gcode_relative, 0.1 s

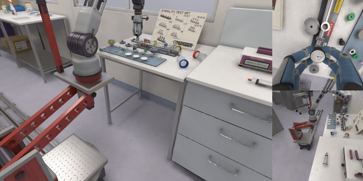R 896 57 965, 0 1 -100, -96 -29 0, 23, tips 19 -19 146, 18 20 146, -18 20 147, -18 -20 146. Base. Camera -240 -769 1316, 67 50 -55, 60 -80 0

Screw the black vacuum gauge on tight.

G91 G1 X0.0 Y0.0 Z0.0 A0.0 B0.0 C0.0 S14.0
M100 (thumb) 0.5 -11.6 3.7
M100 (index) 0.0 17.5 6.7
M100 (middle) 0.0 18.2 7.3
M100 (ring) 0.0 -16.9 6.4
